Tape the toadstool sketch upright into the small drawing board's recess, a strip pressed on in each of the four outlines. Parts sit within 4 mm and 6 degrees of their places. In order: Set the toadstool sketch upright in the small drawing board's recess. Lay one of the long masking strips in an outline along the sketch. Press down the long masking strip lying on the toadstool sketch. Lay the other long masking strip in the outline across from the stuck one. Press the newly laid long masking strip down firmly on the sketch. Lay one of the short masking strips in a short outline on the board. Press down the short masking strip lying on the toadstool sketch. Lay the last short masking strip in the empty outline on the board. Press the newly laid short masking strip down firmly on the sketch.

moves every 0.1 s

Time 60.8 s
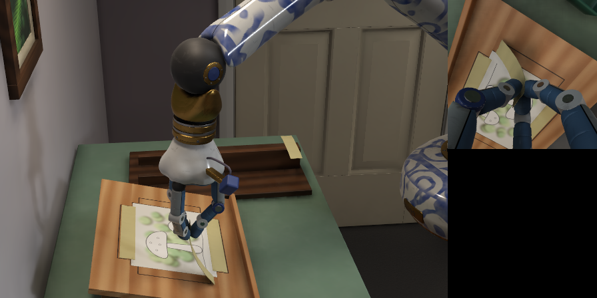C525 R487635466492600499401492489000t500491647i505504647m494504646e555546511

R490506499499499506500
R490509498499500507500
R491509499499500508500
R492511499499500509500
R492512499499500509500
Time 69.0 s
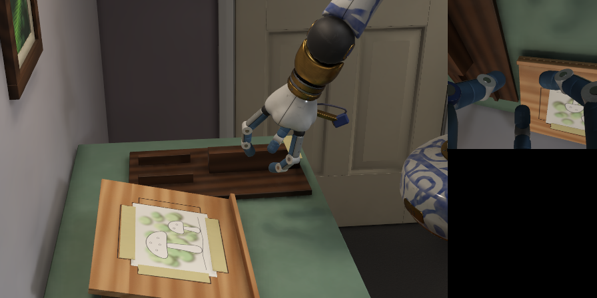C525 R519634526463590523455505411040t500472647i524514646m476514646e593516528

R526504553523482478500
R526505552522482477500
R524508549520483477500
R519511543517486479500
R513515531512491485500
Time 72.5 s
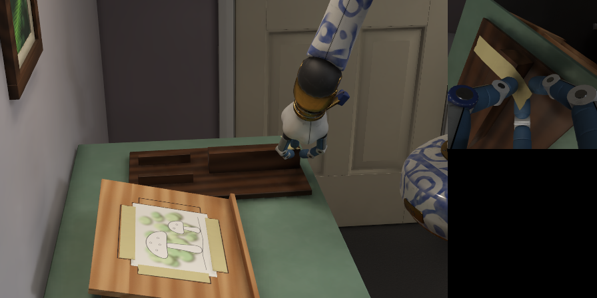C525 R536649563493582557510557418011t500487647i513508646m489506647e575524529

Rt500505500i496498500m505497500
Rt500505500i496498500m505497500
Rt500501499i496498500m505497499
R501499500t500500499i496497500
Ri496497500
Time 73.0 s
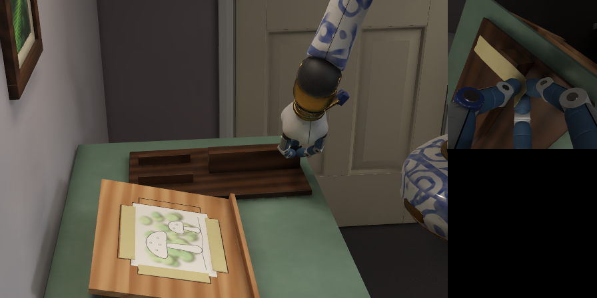C525 R536649563493582556510557418003t500490647i508505647m492504648e575524529

R501498501t500502499i499499499
R500496502t500506498i496498497m508496496
R500492503t500508497i494496496m511495494
R500487505t500507497
R500479507
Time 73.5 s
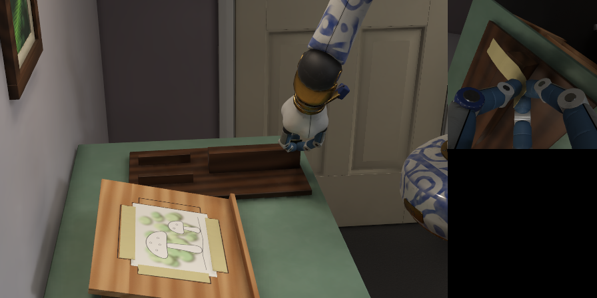C525 R536645564493582556510557418000t500491647i507504646m494504647e579522531

R499473509
R498468508500501501500
R496465506498503503500
R492467498495507508500
R487471490492511514500
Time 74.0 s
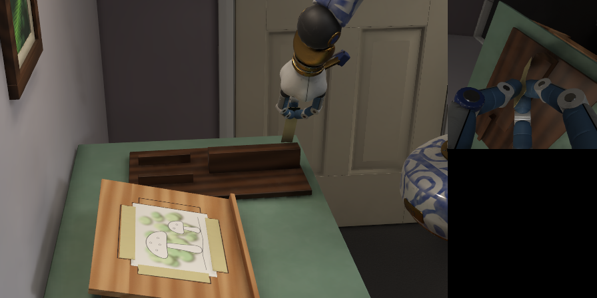C525 R534628567490584553502554416000t500491647i507504646m494504647e594515534

R482479481488515519500
R478486474484519523500
R475492468481523525500
R474496464478526524500
R473499463477527518500
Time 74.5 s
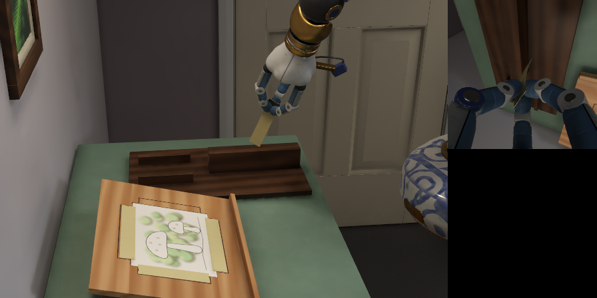C525 R521621551471589534452517414000t500491647i507504646m494504647e602513533

R472502463476528512500
R471505463476530505500
R470508463477531499500
R470512464480531493500
R470515466482530491500
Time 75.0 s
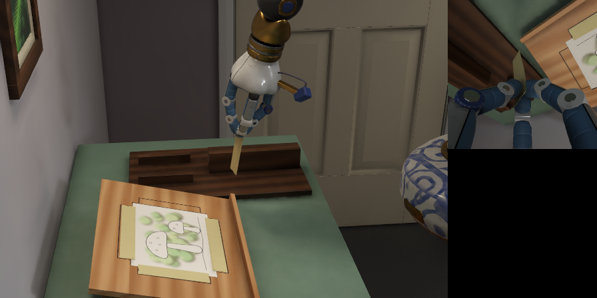C525 R507624532476596513415486449000t500491647i507504646m494504647e586518532

R471518471486525491500
R471520477489519492500
R471519484493513495500
R471517490496507497500
R474511494e475520502
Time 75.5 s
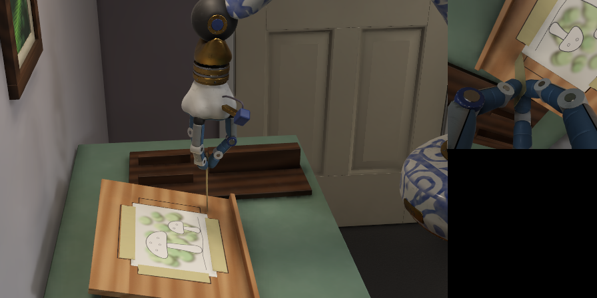C525 R490634518494600499401494488000t500491647i507504646m494504647e565531529

R477507497
R483503499500500501500
R490500499
R496499500
hold
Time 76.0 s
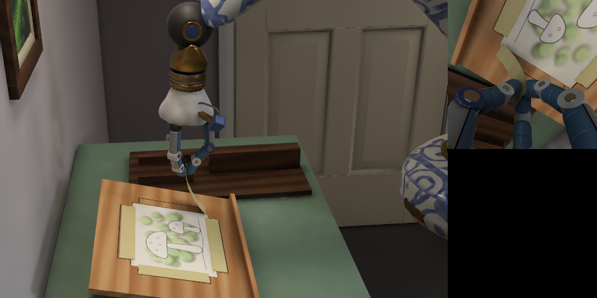C525 R482636517494600499401494488000t500491647i507504646m494504647e559537530

R500500500
hold
hold
R496499499500500502500
R492498498499500503500
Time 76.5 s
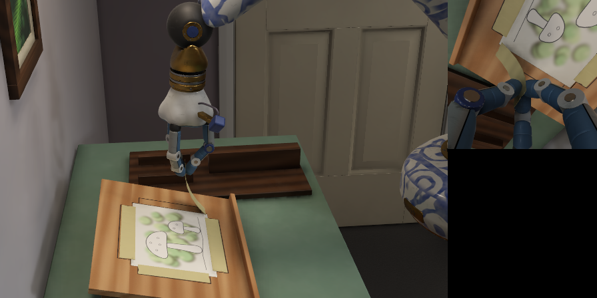C525 R482636517492600499401492488000t500491647i507504646m494504647e559537530

R490501498499500505500
R490505498499500506500
R491509498499500507500
R491511499499501508500
R491511500499501508500
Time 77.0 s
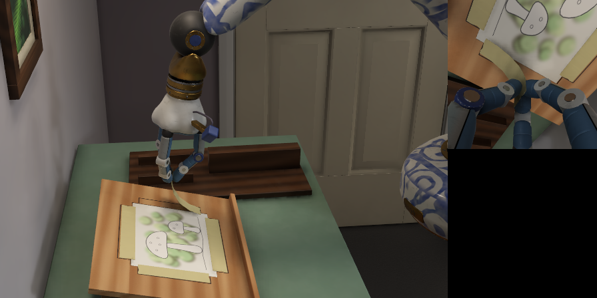C525 R476639516481598497402481489000t500491647i507504646m494504647e558537530

R492511499499500509500
R492512499499500509500
R493512499499500509500
R496508500
R499502500500500502500
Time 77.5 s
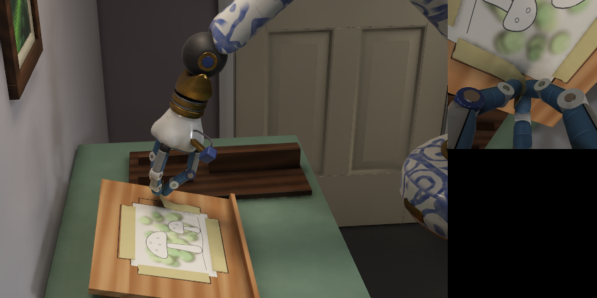C525 R472645516467594495406467490000t500491647i506504646m494504647e558538529

hold
hold
R496504500500499503500
R493509499500499506500
R493511499
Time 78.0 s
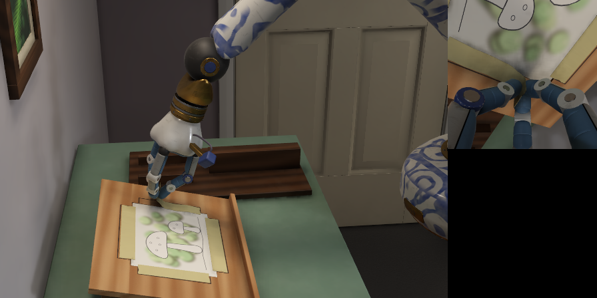C525 R470647515463593495408463489000t500491647i506504646m494504647e557539529

R494510499500500502500
R496508500
R498506500t500504498i495497497m506496496
Rt500501500i498498499m502498499
R498504500t500498501i500499500m499499500
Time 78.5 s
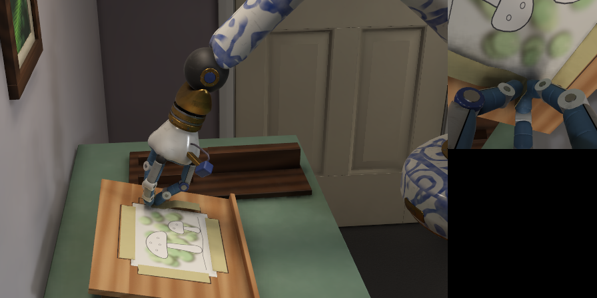C525 R469650515461592495409461489000t500492646i507505647m494505648e555541528

Rt500497501i501500500m498500500
Rt500496501i502500499
Rt500495501i502500499m497501500
Rt500491501i505502499m492503500
Rt500484502i511505500m485507500
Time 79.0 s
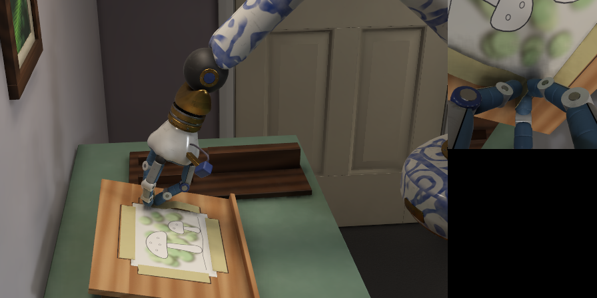C525 R468650515461592495409461489003t500491644i509506646m494505646e555541528

Rt500476502i518509499m478510499
Rt500474503i513507500m476511500
Rt500476503i506503500m483509498
Rt500478504i500500501m489508499
Rt500493505m494506502
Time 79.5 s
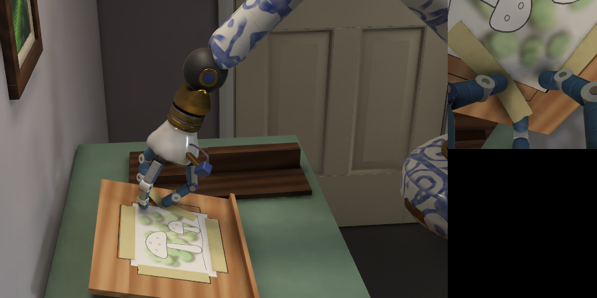C525 R468649515461592495409461489043t500473643i524514646m470515644e555541528

Rt500496504m496504502
Rt500498504
Rt500499503
Rt500497502i496498499m503498500
Rt500500501i492496497m508495498
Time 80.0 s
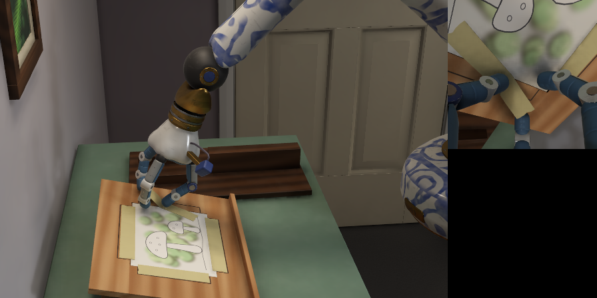C525 R469649515462592495408462489043t500476645i523513647m467519646e555541528

Rm509495498
Rt500500501
Rt500501501i499499500
Rm502499500
Rt500501501
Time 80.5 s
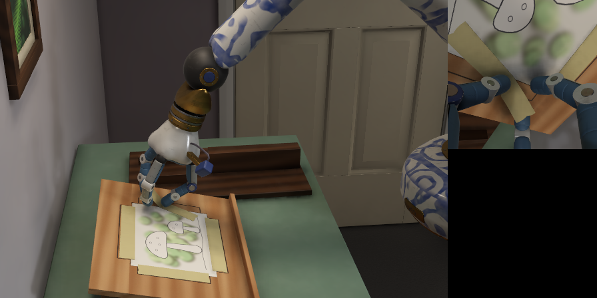C525 R469650515462592495408462489030t500478644i516509644m475514644e555541529

Rm502499500
Rt500500501
R498503500500500500500t500500501i498499499
R499501500500500497500t500500501
R500498500500501494500t500500501i496498499m501500500
